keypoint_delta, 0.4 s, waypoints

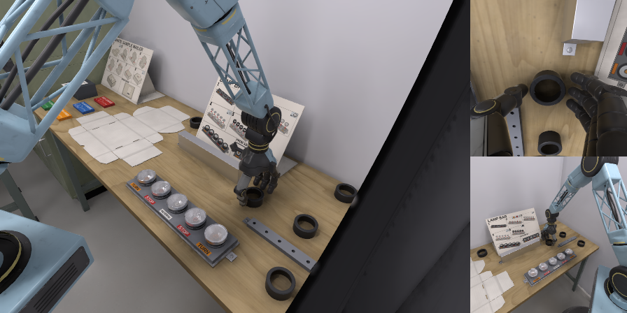R 86 599 647, 1 100 2, 68 -2 73, 78, tips 0 -52 176, 30 49 178, 0 49 178, -30 49 178. Camera 1487, 2 58 82, 100 -4 0

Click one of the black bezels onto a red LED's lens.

R499503499510500511491500491t500507500i500492500m500492500r500492500
